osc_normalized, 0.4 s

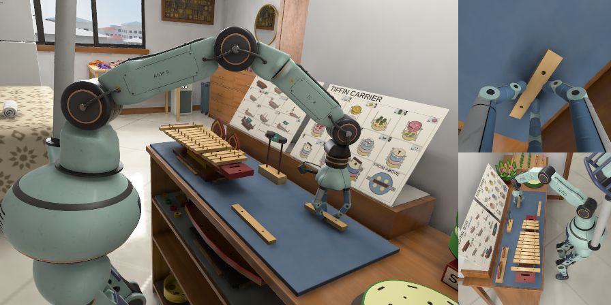R 541 -314 37, 0 0 -100, 100 3 0, 30, tips 0 -24 146, 19 11 147, -19 12 147. Base. Camera -144 -860 501, 49 80 -34, 86 -50 7

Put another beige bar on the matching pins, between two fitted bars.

[-0.132, 0.354, 0.351, -0.002, 0.007, 0.357, 0.79, 0.000, 0.000, 0.000, 0.000, 0.000, 0.000, 0.000, 0.000, 0.000, 0.000, 0.000, 0.000]
